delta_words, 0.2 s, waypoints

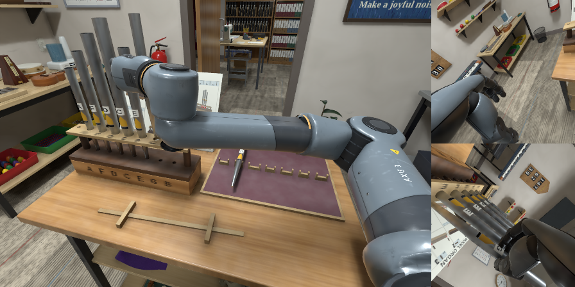R -170 122 508, -1 -1 100, -100 1 -1, 16, tips 17 30 123, 25 63 124, 6 63 124, -14 42 57. L -574 187 91, 0 100 1, 69 1 -73, 68, tips 17 -4 124, 27 -89 125, 6 -89 125, -13 -40 66. Base. Head -25 33. Camera 474, 0 54 84, 100 0 0

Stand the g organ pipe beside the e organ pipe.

R down 18 away 6 cw 1 close 14t503526490i499486495m500486494r500499501 L right 0 close 1t500500500i500499500m500500500r500500499 B500500500 E501500
